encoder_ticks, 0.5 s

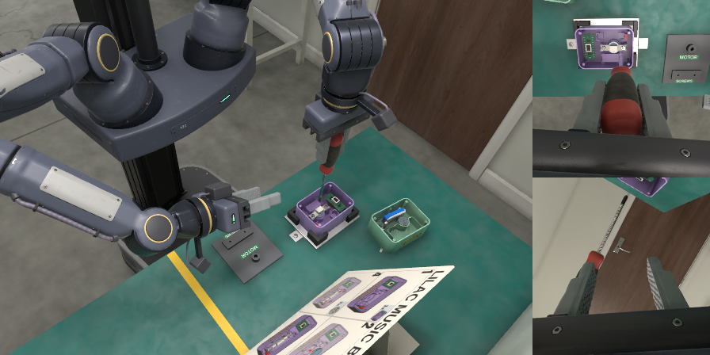R joints 58 55 47 104 25 42 24, 482 -144 995, 24 93 -29, -84 5 -53, 50. L joints -28 50 2 68 -20 72 22, 532 -21 1057, 1 0 -100, -27 -96 -1, 29. Torso joints 580. Base. Camera 769 -506 1624, -39 49 -78, 75 66 4
2707,2668,2588,3232,2336,2527,2318,50,1726,2622,2065,2826,1819,2865,2297,29,580,0,0,2048

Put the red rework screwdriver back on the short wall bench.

2655,2768,2578,3180,2508,2586,2530,50,1726,2619,2064,2830,1821,2860,2305,0,580,0,0,2048
